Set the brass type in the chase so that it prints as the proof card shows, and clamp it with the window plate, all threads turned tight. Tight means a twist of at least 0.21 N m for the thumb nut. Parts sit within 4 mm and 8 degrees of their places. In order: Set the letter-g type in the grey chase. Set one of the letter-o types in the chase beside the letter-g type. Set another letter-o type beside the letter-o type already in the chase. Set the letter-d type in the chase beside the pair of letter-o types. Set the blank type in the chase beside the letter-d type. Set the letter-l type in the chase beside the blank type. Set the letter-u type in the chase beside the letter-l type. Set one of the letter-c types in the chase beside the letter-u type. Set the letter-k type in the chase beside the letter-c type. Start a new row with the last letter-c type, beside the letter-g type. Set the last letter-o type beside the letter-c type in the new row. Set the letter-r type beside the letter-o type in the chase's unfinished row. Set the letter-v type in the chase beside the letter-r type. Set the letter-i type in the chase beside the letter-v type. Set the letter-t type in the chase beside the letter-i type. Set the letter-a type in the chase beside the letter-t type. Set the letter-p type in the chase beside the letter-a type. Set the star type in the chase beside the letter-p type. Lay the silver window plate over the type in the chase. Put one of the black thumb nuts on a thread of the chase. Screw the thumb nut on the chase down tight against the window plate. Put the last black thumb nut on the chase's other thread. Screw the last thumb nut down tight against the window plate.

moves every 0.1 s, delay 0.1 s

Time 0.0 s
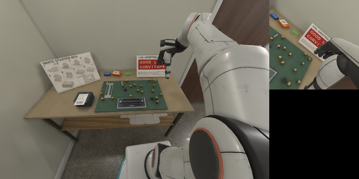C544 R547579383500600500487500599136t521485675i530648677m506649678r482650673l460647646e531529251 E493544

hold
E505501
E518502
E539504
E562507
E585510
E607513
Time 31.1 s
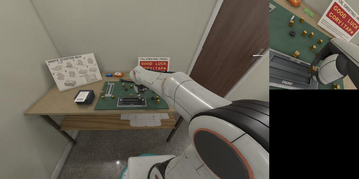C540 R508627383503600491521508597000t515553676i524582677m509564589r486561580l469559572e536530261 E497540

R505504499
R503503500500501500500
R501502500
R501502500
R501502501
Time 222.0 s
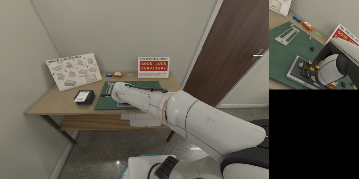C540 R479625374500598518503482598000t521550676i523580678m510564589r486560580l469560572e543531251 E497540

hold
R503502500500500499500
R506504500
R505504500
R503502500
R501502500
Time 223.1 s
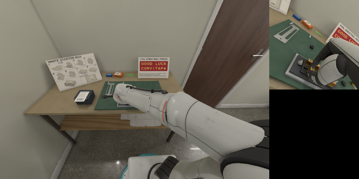C540 R481627373501598518503482598000t521550676i523580678m510564589r486560580l469560572e543531251 E497540

R500502502495501498500
R500502504492501495500
R501502504492500494500
R502501503494500495500
R502500502496500499500
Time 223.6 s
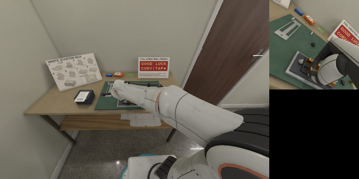C540 R481629374507599509503491600000t521550676i523580678m510564589r486560580l469560572e539530256 E497540

R503500501498500502500
hold
hold
hold
Rt501507498i501493498
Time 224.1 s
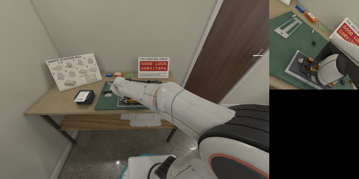C540 R482629374506600505503495600000t522550676i523580678m510564589r486560580l469560572e538530257 E497540

Rt500501500i500499500
Rt500499500i500501500
R501500499500500501500t500498500i500502500
Rt500498500i500502500
Ri499503500
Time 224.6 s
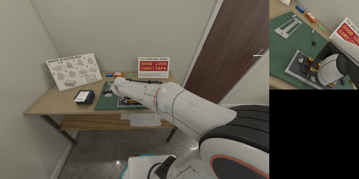C540 R482629374506600505503494600004t522548676i523582678m510564589r486560580l469560572e538530257 E497540

Rt500499500
Ri499503500
Rt500501500
Ri499503500
hold
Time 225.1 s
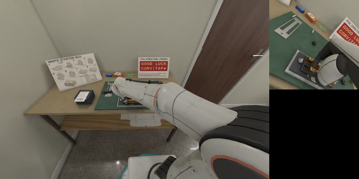C540 R482629374506600505503494600004t522548676i523582677m510564589r486560580l469560572e538530257 E497540

R501499500i499504501
R501498499
R501496499r501500500l499500500
R501491500t500494500i499510500m500498504r501499502l500498503
R501485500t500491500i499513500m500499506r500499505l500498505
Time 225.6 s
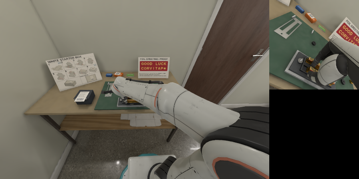C540 R482627374506600505503494600006t522547676i522586678m510563590r487560580l468559573e539530256 E497540

R506484501m499499511r499496507l502497508
R516488504i500505500m499499509r499498508l501499504
R529493508500499500500i500498500m499501506r499500506l502497505
R540497511500498501500i500496500m500500503r500501505l501498504
R547498512m500500503r500500503
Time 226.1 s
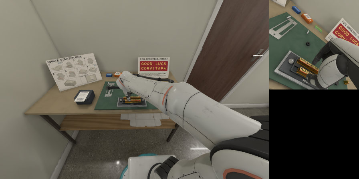C540 R493622377505600505501495600019t522539676i522596678m509562601r486558591l470555582e541531251 E497540

R549499512501499501500m500500503r500500503l500500502
R550499513m500500503r500499502l500501502
R550499513501499500500
R550500513501499500500m500500502
R550500513501499500500
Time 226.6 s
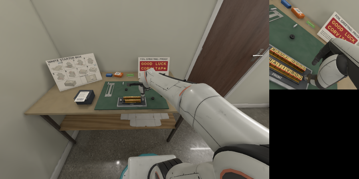C540 R520622385502600506499494600018t522539676i522595678m509561605r486557594l469555585e538531249 E497540

R549499513501499500500
R549499513501499500500
R550499513500499500500
R549500513500499500500
R548501513501499500500
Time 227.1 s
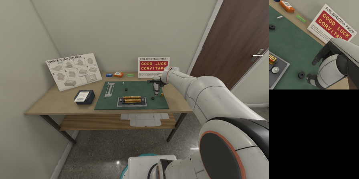C540 R544621392500600506497494600018t522539676i522595678m509561605r486557594l470555585e536530254 E497540

R546504512501499500500
R538507510
R524511506500499499500
R512510503
R504505501501500499500
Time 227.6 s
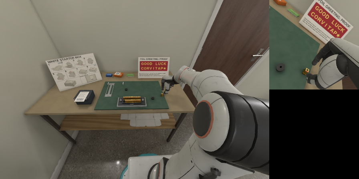C540 R564626397499600506494494600018t522539676i522595678m509561605r486557594l470555585e539531267 E497540

hold
hold
hold
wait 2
R499500499
hold
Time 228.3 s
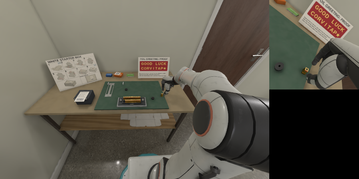C540 R564626397500600507494493600018t522539676i522595678m509561605r486557594l470555585e539531267 E497540

hold
R500499499
hold
R500500499
R497503500
R494507501
R495511501
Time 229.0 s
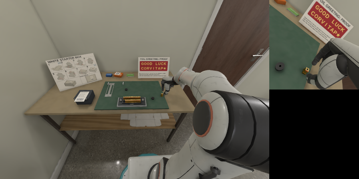C540 R563627397500600507494493600018t522539676i522595678m509561605r486557594l470555585e539531267 E497540

R498512501
R499511500
R499508499
R500504499
R500501500
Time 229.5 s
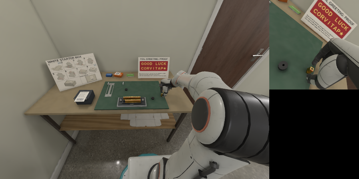C540 R562633398500600507494493600018t522539676i522595678m509561605r486557594l470555585e540531269 E497540

hold
Rt500502500i500497500
Rt500507500i500492500
Rt500511500i501488500
Rt500511500i501488500
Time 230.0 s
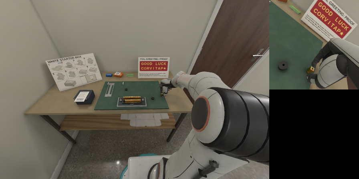C540 R562633398500600507494493600008t522545676i522588678m509562606r486557594l470555585e540531269 E497540

Rt500505500i501494500
Rt500503500i500497500
Rt500502499i500496498m500500499
Rt500507497i501490496m500500496r500501497l501501497
Rt501513496i502485495m500499495r500500496l501501496
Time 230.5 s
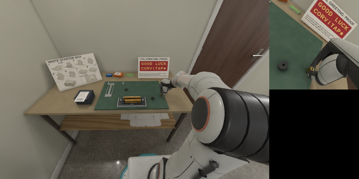C540 R562633398500600507494493600001t521549676i523581678m509562604r486557593l470556584e540531269 E497540

Rt501514496m500500495r500500496
Rm500500495r500500496l501501496
R500498499m500500495r500500496
R500495499m500500496r500500496l501501497
R500485499m500500496r500501496l500501497
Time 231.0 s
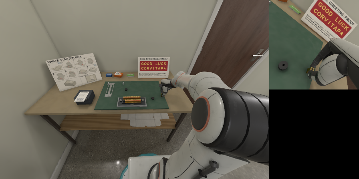C540 R562633398500600507494493600000t521550676i523580678m509562597r486557587l470557578e540531269 E497540

R499475499m500500496r500501496l500501497
R493470497500501500500
R484472495m500500496r499501496l500501497
R469480491501501500500
R457488487502501500500m500501497r499502498l500501498
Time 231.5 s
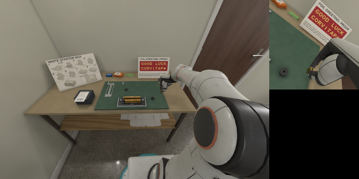C540 R556620396500600508496492600000t521550676i523580678m509562592r486558582l469559574e538530263 E497540

R451495484502501500500
R450498484502501501500t502514496m500502499r500502499l500500499
R449500485501501501500
R449500485501501501500
R449500485502501501500
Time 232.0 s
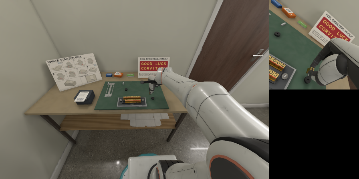C540 R526618388501599512498488599001t522550676i523580678m509564589r486560580l469559572e537531247 E497540

R450500485502501501500
R450499486501501502500
R449500485501502502500
R450500485
R450500486501501501500
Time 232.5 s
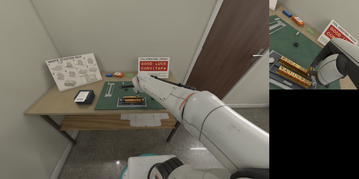C540 R498618380501599515501485599001t522550676i523580678m509564589r486560580l469559572e543532245 E497540

R451501486502501501500
R452502486502501501500
R463505489
R475509493500500501500
R488514497
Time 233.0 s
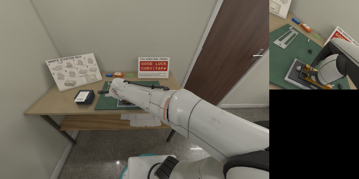C540 R476620374501598519503481598001t522550676i523580678m509564589r486560580l469559572e542531252 E497540

R497515499
R501510500
hold
hold
hold
